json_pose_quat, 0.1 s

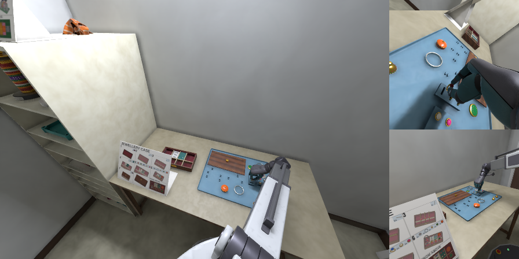R 445 -369 70, 0 -1 -100, 52 85 -1, 0, tips 15 38 122, 16 62 122, 6 35 82, -8 30 74, -18 31 66. Base. Camera 37 150 934, 76 -17 -63, -22 -98 0
{"arm": {"position": [0.445, -0.369, 0.070], "rotation": [0.001, 0.272, 0.962, -0.004], "gripper": 0.000, "thumb": [0.015, 0.038, 0.122], "index": [0.016, 0.062, 0.122], "middle": [0.006, 0.035, 0.082], "ring": [-0.008, 0.030, 0.074], "little": [-0.018, 0.031, 0.066]}, "base": [0.000, 0.000, 0.000]}

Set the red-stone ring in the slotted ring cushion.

{"arm": {"position": [0.463, -0.341, 0.100], "rotation": [0.001, 0.272, 0.962, -0.003], "thumb": [0.015, 0.042, 0.121], "index": [0.016, 0.059, 0.121], "middle": [0.006, 0.035, 0.081], "ring": [-0.009, 0.030, 0.073], "little": [-0.017, 0.032, 0.067]}}
